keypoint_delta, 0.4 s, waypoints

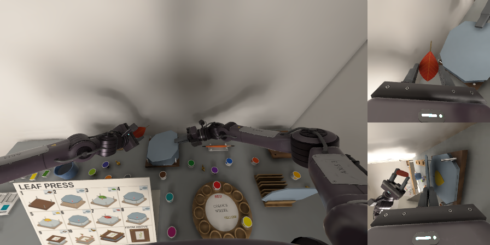R -35 604 421, -93 36 -4, 36 93 1, 4. L -226 542 429, 21 63 75, 53 57 -63, 51. Base. Camera 711, 0 74 68, 100 0 0

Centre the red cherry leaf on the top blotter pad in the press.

R495509500486463499515538500 L500500500498497502502502497 B500500500
